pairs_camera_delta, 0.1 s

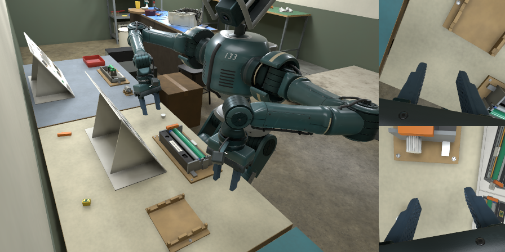R -163 -71 1143, 13 92 38, -67 36 -65, 63. L 95 145 705, -6 85 53, -74 -39 55, 44. Base. Camera 657, 5 -85 -53

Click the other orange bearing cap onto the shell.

R: position x=+0 y=+0 z=+0 | L: position x=+0 y=+0 z=+0 rotation rx=+0.0 ry=+0.0 rz=+0.0 | base forward=+1 left=-25 turn_left=+2.1
